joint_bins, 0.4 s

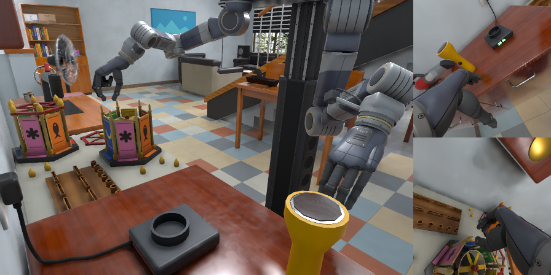R joints 62 71 -86 100 36 -74 58, 556 -313 993, 9 -5 -99, 94 -33 10, 16, tips 15 31 124, 24 63 125, 6 63 125, -10 41 66, -22 39 59. L joints 28 1 22 117 27 -92 -43, 350 379 893, 0 0 -100, -100 0 0, 96, tips 15 12 123, 21 -106 124, 4 -106 125, -13 -107 122, -28 -104 102. Torso joints 622. Base. Camera 829 547 1181, -59 -72 -37, -78 63 1

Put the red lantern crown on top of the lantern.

130 127 128 127 129 130 126 44 128 128 128 128 128 128 128 128 128 128 128 128 128 128 128 127 127 127 130 127 128 129 255 128 128 128 128 128 128 128 128 128 128 128 128 128 128 128 128 129 95 134
